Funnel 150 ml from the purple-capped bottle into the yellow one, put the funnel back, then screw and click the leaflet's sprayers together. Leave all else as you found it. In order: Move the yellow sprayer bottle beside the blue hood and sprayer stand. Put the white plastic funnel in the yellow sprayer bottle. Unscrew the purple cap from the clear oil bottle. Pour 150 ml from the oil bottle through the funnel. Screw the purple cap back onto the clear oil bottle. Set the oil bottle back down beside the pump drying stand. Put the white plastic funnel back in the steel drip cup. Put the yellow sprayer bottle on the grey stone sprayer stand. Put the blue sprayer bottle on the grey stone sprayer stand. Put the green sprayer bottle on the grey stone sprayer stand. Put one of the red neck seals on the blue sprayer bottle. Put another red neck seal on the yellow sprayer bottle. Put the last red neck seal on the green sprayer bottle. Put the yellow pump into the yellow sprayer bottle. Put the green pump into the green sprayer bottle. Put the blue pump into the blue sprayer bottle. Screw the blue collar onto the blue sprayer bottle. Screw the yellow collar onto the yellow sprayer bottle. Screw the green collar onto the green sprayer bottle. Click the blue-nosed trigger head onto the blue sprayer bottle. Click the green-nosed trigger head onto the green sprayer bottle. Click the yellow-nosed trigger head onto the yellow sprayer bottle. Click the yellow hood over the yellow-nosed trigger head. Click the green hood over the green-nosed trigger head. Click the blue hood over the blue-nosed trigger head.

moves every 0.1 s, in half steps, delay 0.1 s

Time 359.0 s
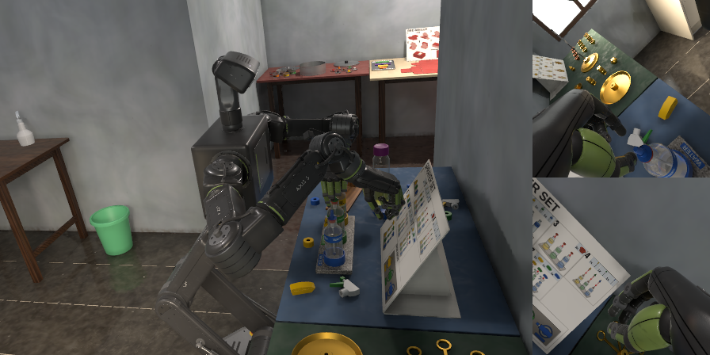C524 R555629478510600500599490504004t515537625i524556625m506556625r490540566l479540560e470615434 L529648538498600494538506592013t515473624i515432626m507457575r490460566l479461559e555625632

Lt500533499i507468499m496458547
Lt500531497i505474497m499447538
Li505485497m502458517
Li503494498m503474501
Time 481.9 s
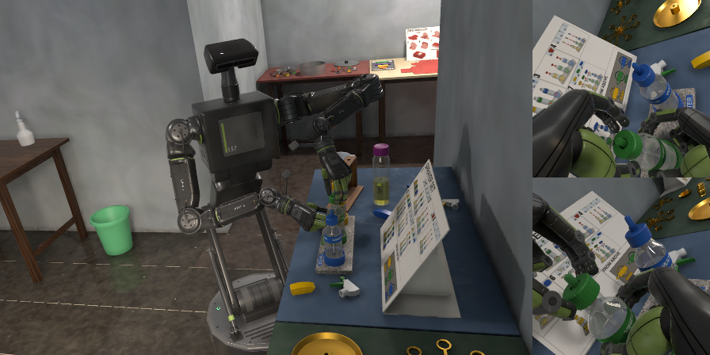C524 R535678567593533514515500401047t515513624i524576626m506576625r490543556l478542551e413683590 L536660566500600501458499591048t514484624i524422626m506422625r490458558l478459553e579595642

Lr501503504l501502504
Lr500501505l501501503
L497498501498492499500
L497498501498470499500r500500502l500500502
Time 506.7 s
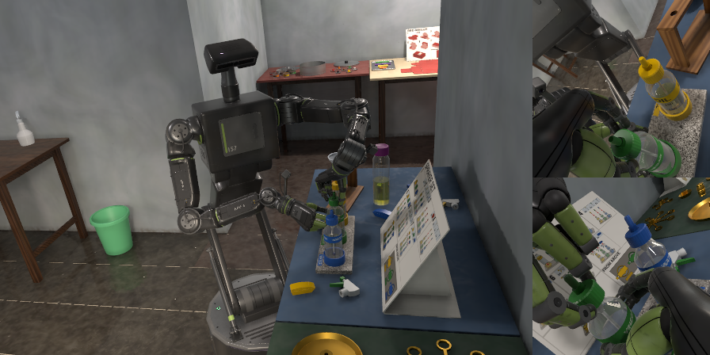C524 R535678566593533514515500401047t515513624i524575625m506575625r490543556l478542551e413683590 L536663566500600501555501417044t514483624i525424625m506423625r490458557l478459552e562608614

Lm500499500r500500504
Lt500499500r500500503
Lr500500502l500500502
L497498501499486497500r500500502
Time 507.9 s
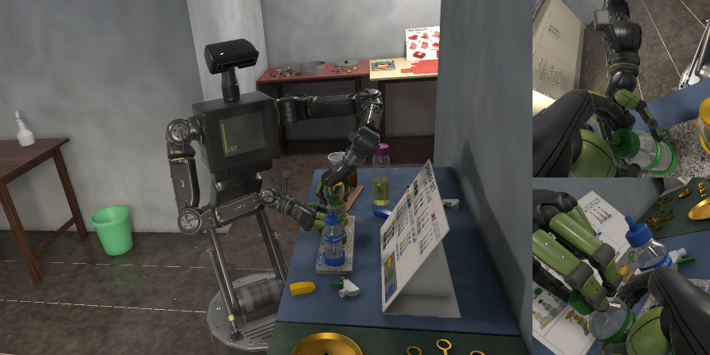C524 R535678567593533514515500401047t515513624i524575625m506575625r490543556l478542551e413683590 L536663567501600502599498514051t515486624i524421625m506420625r490459566l479461559e578607634

L496496502497406501500e521466568
L496496502497414501500
L496496502497424501500e500456532
Rt501525495 L497496501497432501500
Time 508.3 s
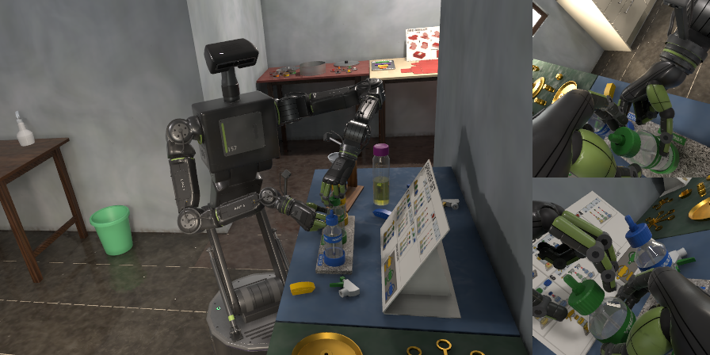C524 R535678567593533514515500401047t515513624i524575625m506575625r490543556l478542551e412683590 L536663567501600502567498574051t515486624i524421625m506420625r490459566l479461559e582601649

L494496501498436499500e494466508
L494498501500436500500e499494502
Rt501524496i499488498m500490498 L496498502500434500500e503518495
L497498501498432499500e505532486
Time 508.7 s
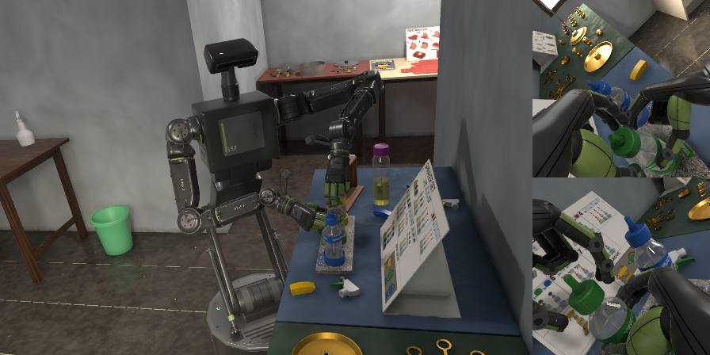C524 R535678567593533514515500401047t515513624i524575625m506575625r490543556l478542551e412683590 L536663567500600502525498597051t515486624i524421625m506420625r490459566l479461559e582595651

L498496499498436499500
L497498498498442499500
L496496499498462499500
Rt501523496
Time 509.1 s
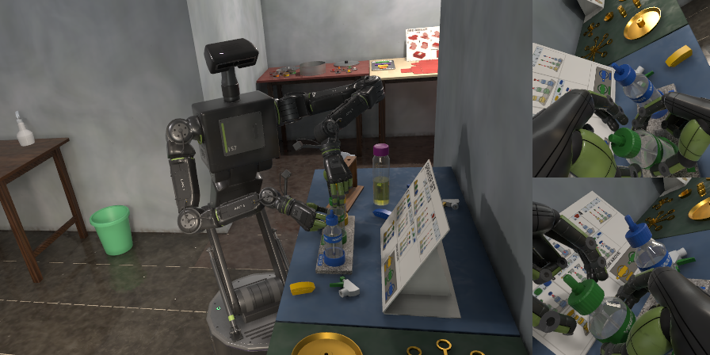C524 R535678567593533514515500401047t515513624i524575625m506575625r490543556l478542551e413683590 L536663567501600501481499598051t515486624i524421625m506420625r490459566l479461559e581598647

Ri499488498
hold
Lt500498500i500502500m500502500
Lt500488500i500512500m500512500
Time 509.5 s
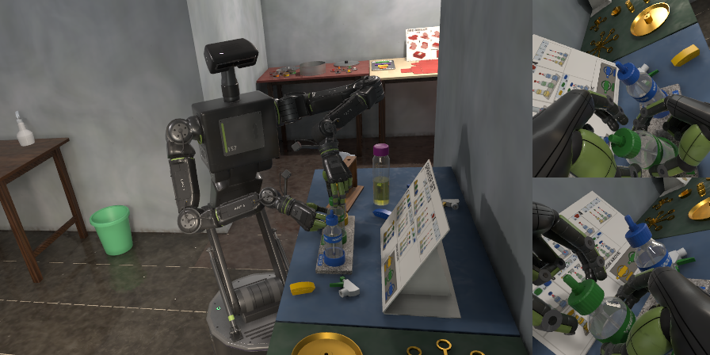C524 R535678567593533514515500401047t515513624i524575626m506575625r490543556l478542551e413683590 L536663567501600501478499597051t515486624i524421625m506420625r490459566l479461559e581598646

hold
Lt500489500i500511500m500511500
Lt500497500i500499500m500499500
Rt501522497i498489498m500490498 Lt501494498i499503499m500504498
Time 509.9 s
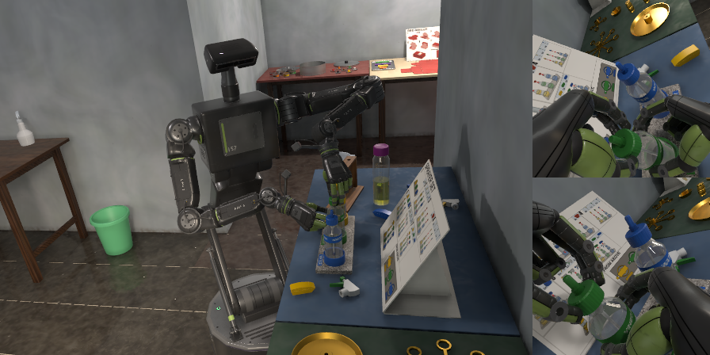C524 R535678567593533514515500401047t515513624i524575626m506575625r490543556l478542551e412683590 L536663567501600501478499598031t515476625i524430625m506430626r490459566l479461559e581598646

Lt502480494i498510497m500510496r500500497l500500498
Lt503469488i498517495m499517493
Rt501523496 Lt503469488i498517495m499517493r500500497l501500497
L497498501500514500500t503469488i498518495m499518493r500500497
L499498502500534500500i497518495l501499498
Rt501524496 L499498502500552500500r500500497l500500498
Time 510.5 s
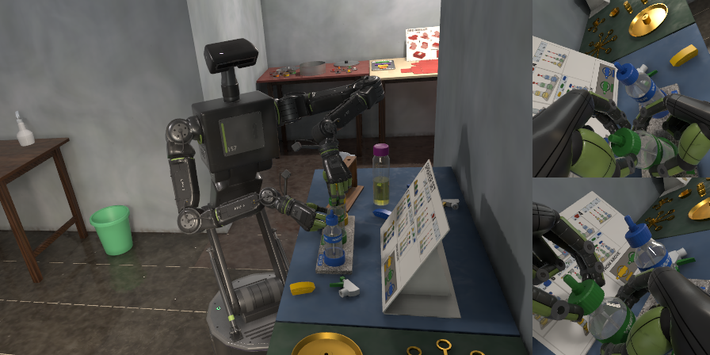C524 R535678566593533514515500401047t515513625i524575626m507575625r490543556l478542551e412683590 L535663567501600501482499598027t515473624i524432625m505432625r490459562l479461556e581598646

L499500502502564501500l500500498e508498527
L499500502502568501500m500516494r500499497l500500498
L499500502500566500500
L499500502500562500500t502470489i498517495r500499498l500499498
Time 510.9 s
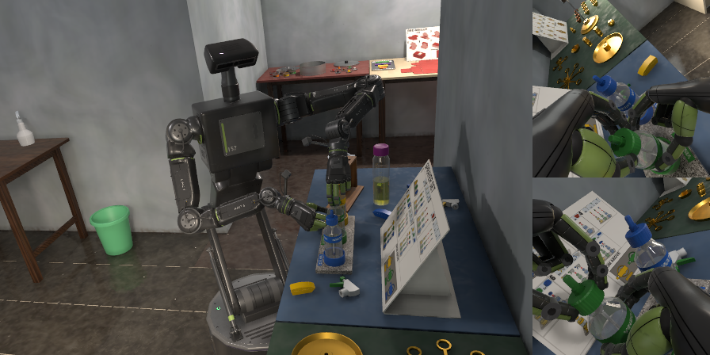C524 R535678567593533514515500401047t515513625i524575626m507575625r490543556l478542551e413683590 L536663567500600501526499597027t516474624i524432625m505432625r490459559l479460554e583599652

L499500502501558498500
L499500502501558498500t502471489i498516495m501515494r500499498
L497502501500558500500t501473490l500499499
L496502502500558500500t501474491i498515496m500514495
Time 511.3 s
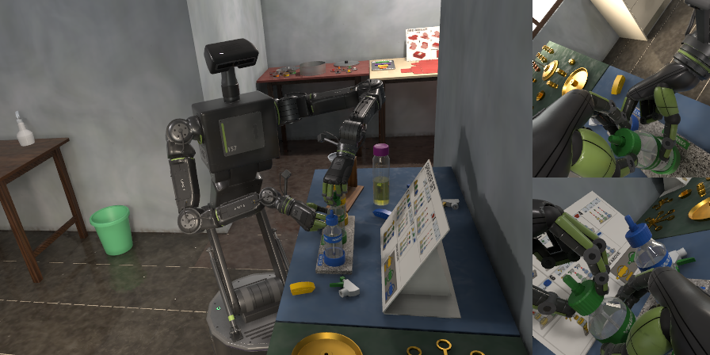C524 R535678567593533514515500401047t515513625i524575626m507575625r490543556l478542551e413683590 L536663567501600501565499576027t516474624i524432625m505432625r490458557l478459552e583603650

L498502503503560499500m500514495r499499499
L498502503503560499500t502473491e486512457
L497502501501558498500
L499502502501558498500
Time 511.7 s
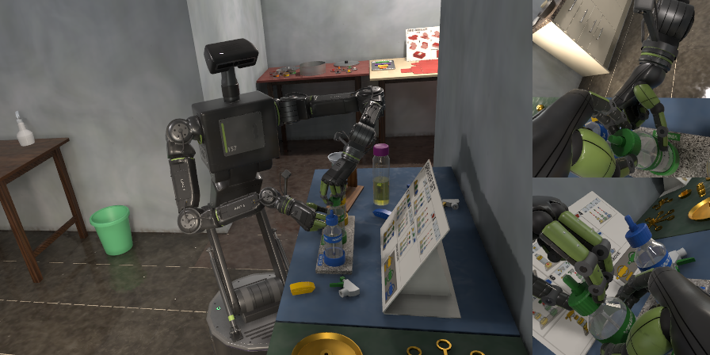C524 R535678567593533514515500401047t515513625i524575626m507575625r490543556l478542551e413683590 L536663567500600501591499541027t515474624i525433625m506432625r490457556l478458551e582607644

L498502503503558499500
L498502503503558499500t502474491i497514496m499513495
L496502502501560498500e472502449
Rt502524496 L496502502501560498500t501474491
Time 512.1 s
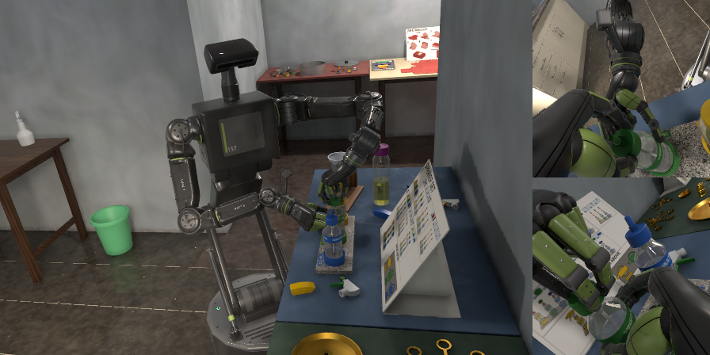C524 R535678567593533514515500401047t515513625i524575626m507575625r490543556l478542551e413683590 L536663567500600501600500500027t515474624i524433625m506432625r490457556l478458551e578610634

L498502503501560498500t500472490i498515495m500514495
L498502503501556498500t499470489i498516495
L498502503502544497500t497470489
R499498502500500500500 L499498502500494500500
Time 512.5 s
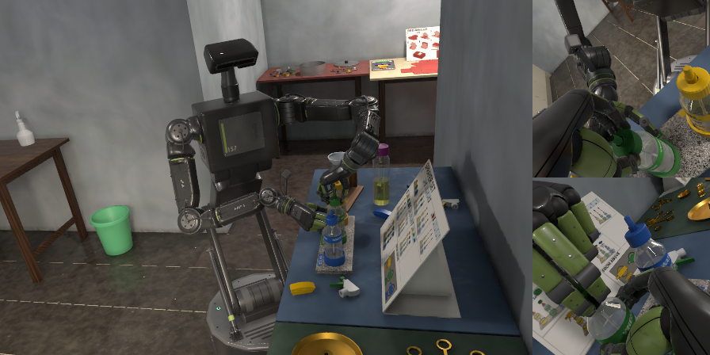C524 R535678567593533514514500401047t516513625i524575625m507575625r490543556l478542551e413683590 L536663566500600500591501459027t520475624i523432625m505434625r490457556l478458551e571611624

L499498502t494469489
hold
hold
Lt495469489
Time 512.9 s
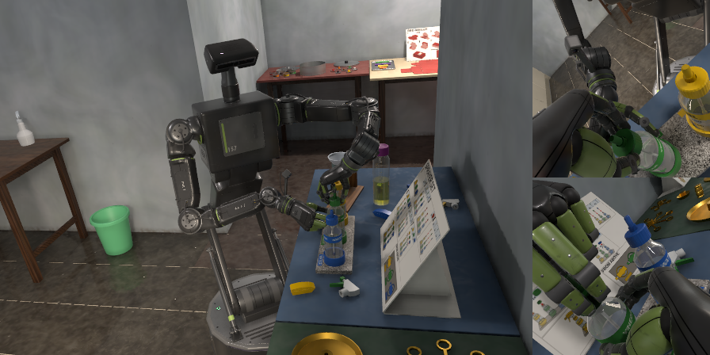C524 R535678567593533513514500401047t516513625i524575625m507575625r490543556l478542551e413684590 L536663566499600500592501462027t518475624i523432625m505434625r490457556l478458551e572611625

Lt497475492i499513496m501510496
Rt500523496 Lt498490498i500505499m501504499
Lt500501500i500499500m500499500
Lt500503500i500497500m499497500
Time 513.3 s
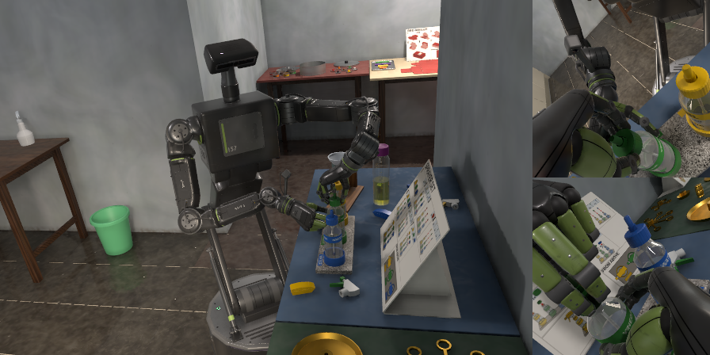C524 R535678567593533513514500401047t516513625i524575625m507575625r490543556l478542551e413683590 L536663566499600500592501462028t519475624i523432625m505433625r490457556l478458551e572611625

R497498501 Lt499504500i499495500m499495500
Lt497511500i500488500m500487500r500501502l500501503
Lt497509500i500492500m501489500r500502506
Lt497505500m502494500r500501504l501502506
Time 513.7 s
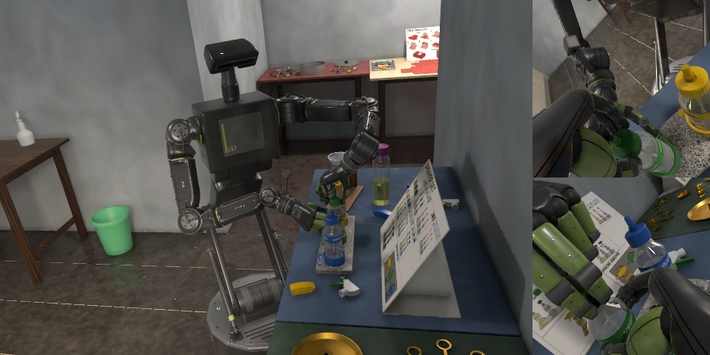C524 R535678567593533513514500401047t515513625i524575625m507575625r490543556l478542551e413683590 L536663566499600500592501461040t518481624i523425626m504427625r490457556l478459552e572611625

Rt501524496 Lr500501503
Lr501502504l500500503
Ll500500502
L496490502r500501503
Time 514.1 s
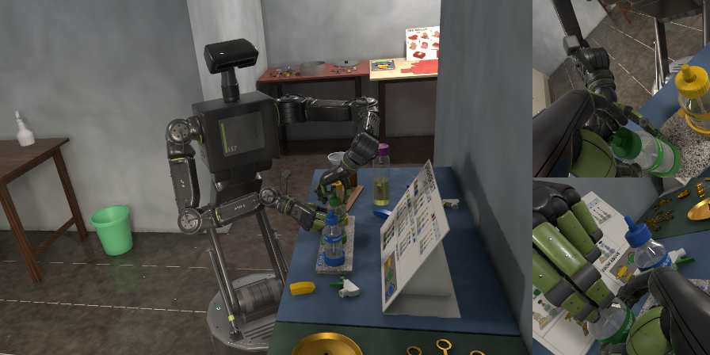C524 R535678567593533514514500401047t515513625i524575625m507575625r490543556l478542551e413683590 L536663566499600500592501461050t516486624i523421625m506421625r490460562l478461557e572611625

L496480502r500499502l501501502
L499466502
L499456502r500499501e497474501
L497458501
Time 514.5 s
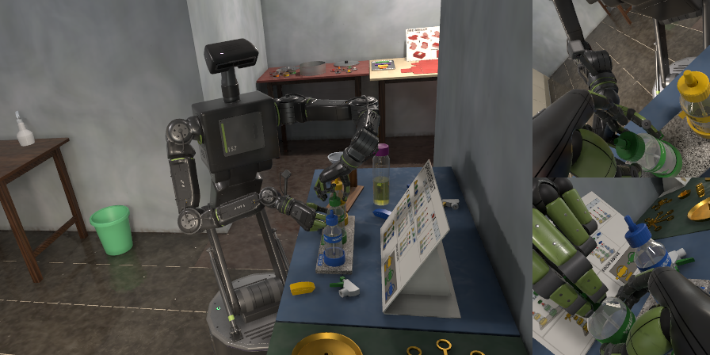C524 R535678567593533514514500401047t515513625i524575625m507575625r490543556l478542551e413683590 L536659567499600500592501461050t515486624i523421625m506421625r490460565l479461560e572610625

L497468501
L497484501
hold
L496498502
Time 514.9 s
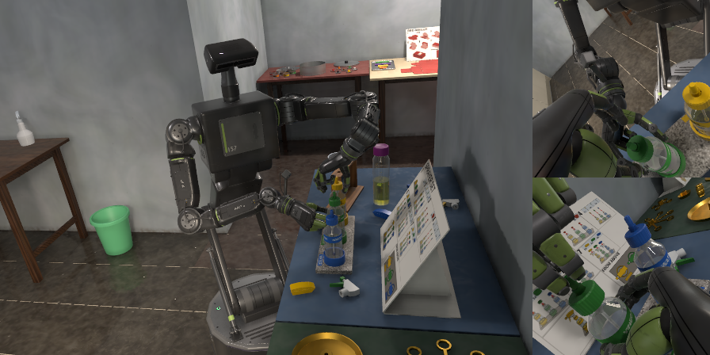C524 R535678567593533514514500401047t515513625i524575625m507575625r490543556l478542551e413683590 L536653566499600500592501461050t515486624i523421625m506421625r490460566l479461560e572606625

hold
hold
Lt500502501i500496501m500503499
Lt500510501i498488501m499517490
Lt500519500i495480500m499531472
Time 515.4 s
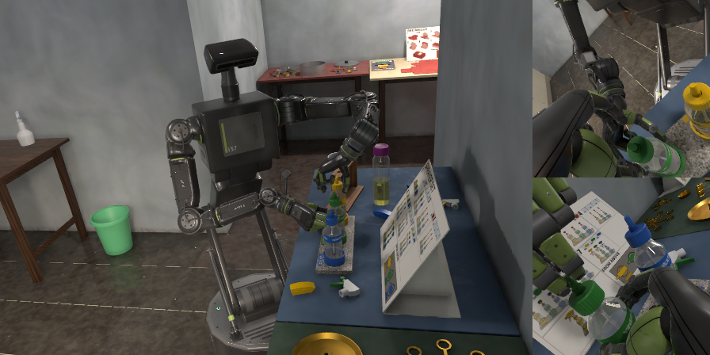C524 R535678567593533514514500401047t515513625i524575625m507575625r490543556l478542551e413683590 L536653566499600500592501461052t515487625i523418626m506423624r490460566l479461560e572606625

Lt500522498i494479498m500530456
Lt500517498i494486497m501517463
hold
Lm500500492
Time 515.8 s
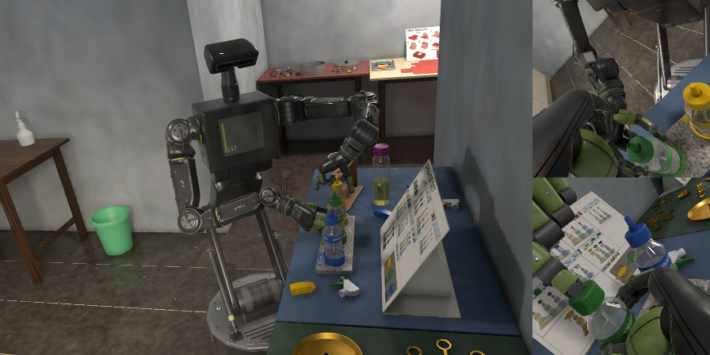C524 R535678567593533514514500401047t515513625i524575625m507575625r490543556l478542551e413683590 L536653566499600500592501461070t515511623i516395624m506456579r490460566l479461560e572606625

hold
Rt501519497i499491498m499492498 Lt500498501i500503501
Rt500507499i500497499m500497499
Rt500499500i500501500m500501500
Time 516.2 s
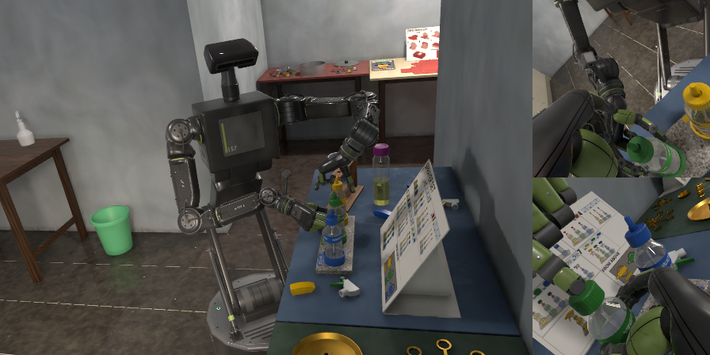C524 R535678567593533514514500401047t515513625i524575625m506575625r490543556l478542551e413683590 L536653566499600500592501461071t515512623i515396624m506456574r490460566l479461560e572606625

Rt500497500i500503500m500503500
Rt500495500i500505500m500505500
Rt500488500i500516500m500516500r500500503l500500502
Rt500492500i500513500m500513500r500500504l501498505
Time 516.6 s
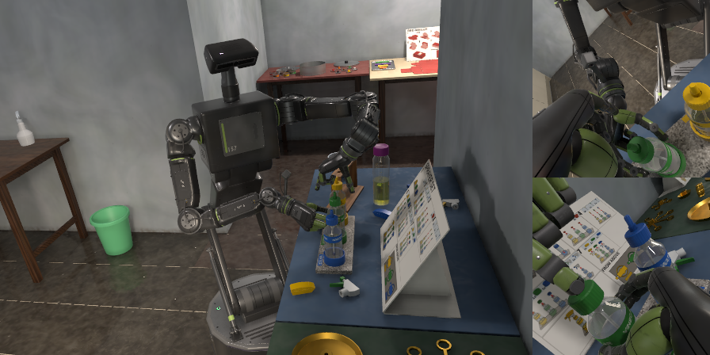C524 R535678567593533514514500401056t515508625i524580625m506580625r490543556l478542551e413683590 L536653566499600500592501461069t515510624i515397625m506456574r490460566l479461560e572606625

Rt500497500i500507500m500508500r500499504l501497504
R496496502r500498506l501498505
R487492501l500500503 L501494503501494498500
R475488497r500498503l500500503 L503488507502486494500
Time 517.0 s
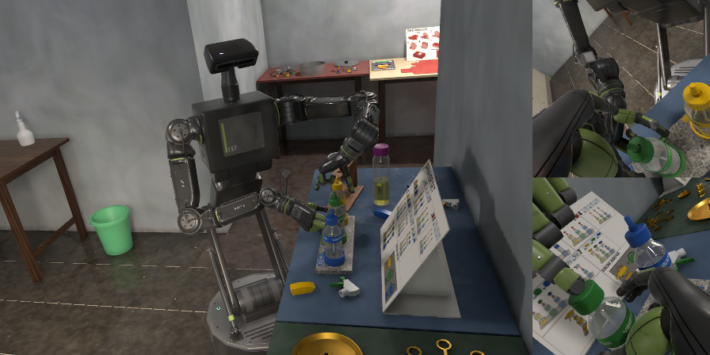C524 R535678567593533514515500401073t515503625i524590626m506591625r490541563l479539557e413683590 L536653567500600500592501462069t515510624i515397625m506456574r490460566l479461560e572606625

R456482494r500500502 L508478513504472491500
R441476494499500502500r500500502 L516472519507460486500
R427466486494498508500e437472461 L520466521510450482500
R417458477491496516500e425450439 L520462524510444482500
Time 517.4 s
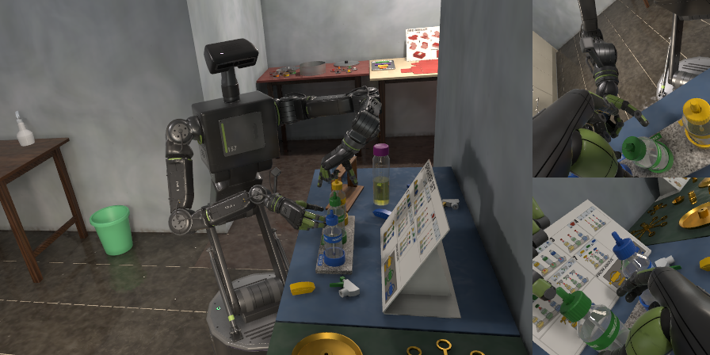C524 R525674565593535513514500401072t515503625i524590626m506591625r490541566l478539559e405683588 L539648570508600506599493484069t515510624i515397625m506456574r490460566l479461560e574603630

R405448469489492526500 L523462523510444482500
R397442463485490533500 L523464523511444481500e510466538
R392438460482488536500 L523462523511444481500e507464536
R392438463484488538500 L523462523511444481500e505468532
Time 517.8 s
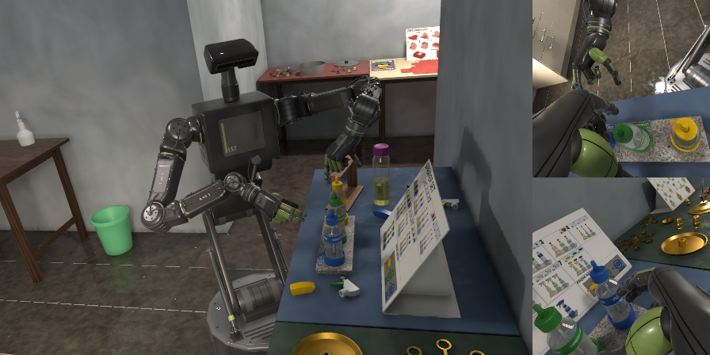C524 R504664558583554514521493402072t515503625i524590626m506591625r490541566l478539559e388668574 L545641575516597519595479525069t515510624i515397625m506456574r490460566l479461560e578596639

R392436463484488538500 L525462524510444482500e505472532
R394438464483488539500 L526464525510444482500e501470530
R392438463483488539500 L528464526511444481500
R392438463484488538500 L530464530510444482500
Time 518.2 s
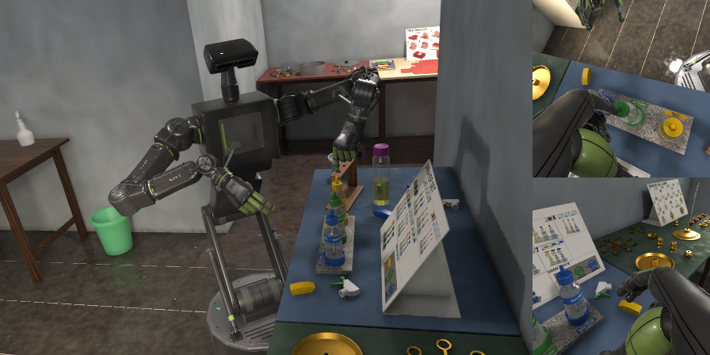C524 R480653549563577511532488406072t515503625i524590626m506591625r490541566l478539559e369644566 L550633580518592534573464559069t515510624i515397625m506456574r490460566l479461560e579590647

R392438463484488538500 L544472542506442485500
R396440465483488539500 L558480557502442487500
R396442465483488539500 L574488575499442487500
R398442464484488538500 L584494587495442489500e520528601
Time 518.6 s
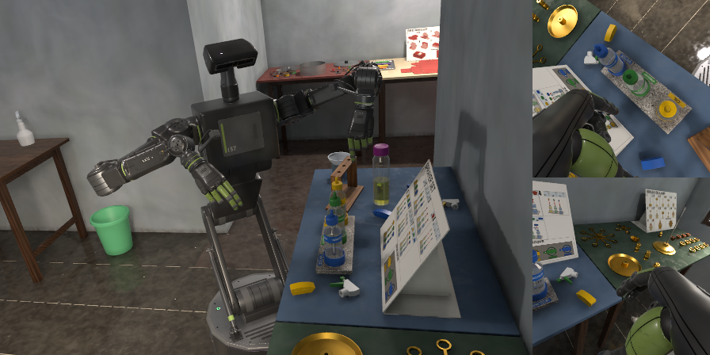C524 R456641540538592505543486411072t515503625i524590626m506591625r490541566l478539559e355627570 L561628591511589544537455582069t515510624i515397625m506456574r490460566l479461560e581588658

R400444465484488538500 L588496592493442488500e515540605
R403448468483490535500 L589496593493440488500e509552596
R420460475488492528500 L589498593493440488500e503558587
R442470482491494520500 L588496592493442488500
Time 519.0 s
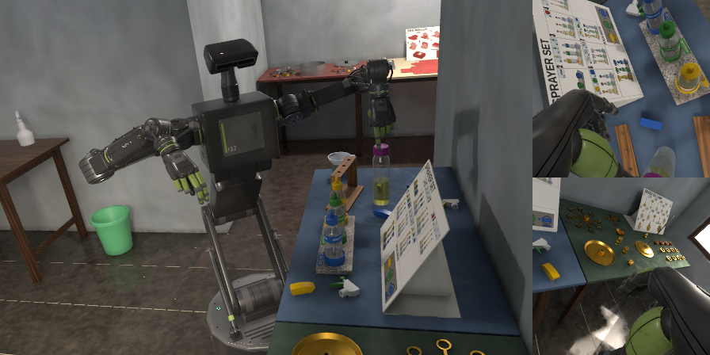C524 R434630532513599495553488416072t515503625i524590626m506591625r490541566l478539559e348619576 L580628611498591542493458591069t515510624i515397625m506456574r490460566l479461560e584597680

R468484490494496513500 L588496592495442489500
L589498593495442489500
R500498500 L588502592492442490500
L579512586491444489500
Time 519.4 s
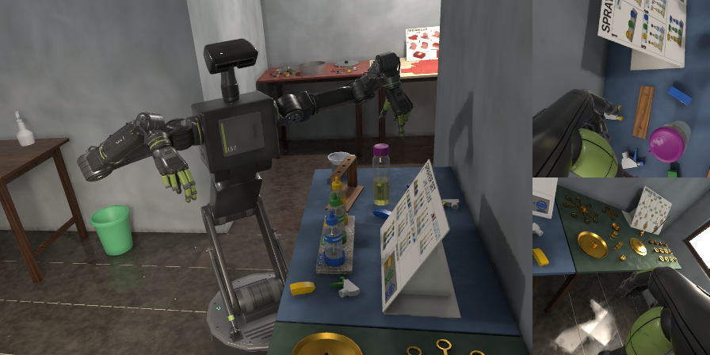C524 R428627530506599492557490418072t515503625i524590626m506591625r490541566l478539559e347617577 L598628630488594533452465581069t515510624i515397625m506456574r490460566l479461560e583611695

L568534574488444489500
L557558561482446490500
L545582551478446490500
L537596545475446490500
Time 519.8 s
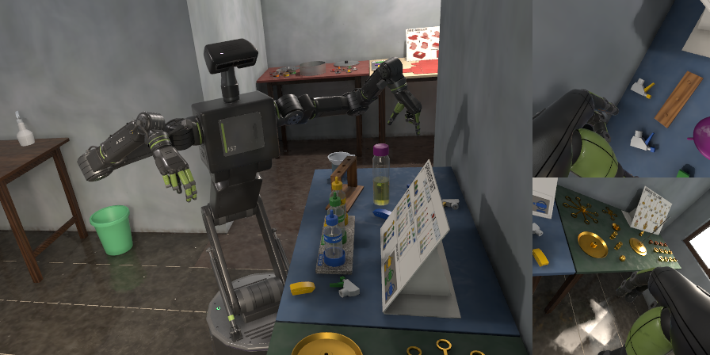C524 R428627530506599492556490418072t515503625i524590626m506591625r490541566l478539559e347617577 L612638644483597515421478556069t515510624i515397625m506456574r490460566l479461560e578626706

L535602541475448490500
L533604540474448489500e435584542
L532604539474448489500e430584535
L530602538474448489500e429576526
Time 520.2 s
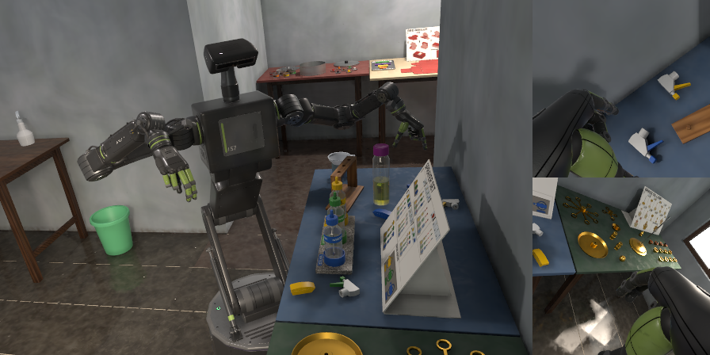C524 R428627530506599492556490418072t515503625i524590626m506591625r490541566l478539559e347617577 L620661652489599490403491523069t515510624i515397625m506456574r490460566l479461560e566644717

L528598536475450490500e432570519
L525590531477456491500e440552513
L519566522483468493500e460522516
L513540513489480495500e480498518
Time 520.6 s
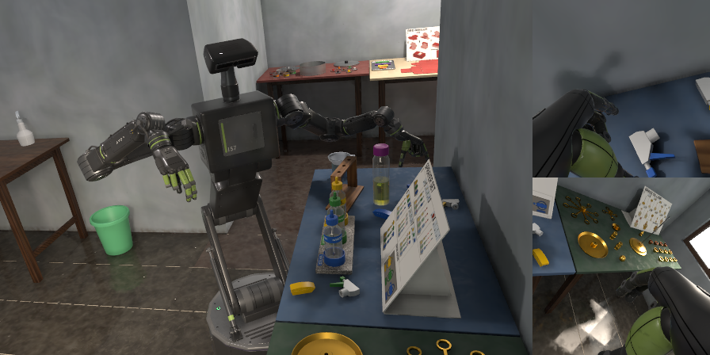C524 R428627530506599492556490418072t515503625i524590626m506591625r490541566l478539559e347617577 L627681658502596471401498489069t515510624i515397625m506456574r490460566l479461560e551659721

L505520506494490498500e494494513
L501504503498496499500
hold
hold
